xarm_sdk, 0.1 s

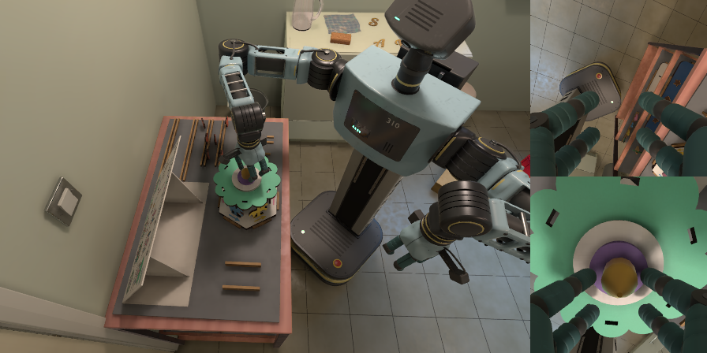R 404 -205 191, 0 0 -100, -15 -99 0, 37, tips 18 -27 131, 19 27 131, -19 26 131, -19 -26 131. L 359 250 306, 0 0 -100, 91 -41 0, 33, tips 19 25 131, 19 -25 131, -19 -25 131, -19 25 131. Base. Camera 717 186 936, -37 -39 -84, -72 69 0
right.set_servo_cartesian([403.9, -205.1, 191.2, 179.9, 0.0, -8.9])
right.set_gripper_position(281)
right.move_thumb(18.5, -26.6, 131.2)
right.move_index(18.6, 26.6, 131.1)
right.move_middle(-18.6, 26.5, 130.7)
right.move_ring(-18.6, -26.1, 130.7)
left.set_servo_cartesian([359.4, 249.8, 306.5, -180.0, -0.1, 65.8])
left.set_gripper_position(251)
left.move_thumb(18.6, 24.7, 131.0)
left.move_index(18.6, -24.5, 131.3)
left.move_middle(-18.6, -25.2, 131.1)
left.move_ring(-18.6, 24.7, 130.8)
base.move(0.0, 0.0, 0.0)

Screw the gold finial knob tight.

right.set_servo_cartesian([406.3, -216.9, 191.7, 180.4, 0.0, 29.1])
right.set_gripper_position(282)
right.move_thumb(18.5, -26.9, 131.1)
right.move_index(18.6, 26.2, 131.1)
right.move_middle(-18.6, 26.7, 130.7)
right.move_ring(-18.6, -25.6, 130.5)
left.set_servo_cartesian([359.4, 249.6, 306.7, -180.0, -0.1, 65.8])
left.set_gripper_position(253)
left.move_thumb(18.6, 24.4, 131.1)
left.move_index(18.6, -24.8, 131.3)
left.move_middle(-18.6, -25.4, 131.1)
left.move_ring(-18.6, 24.0, 130.4)
base.move(0.0, -0.1, 0.0)
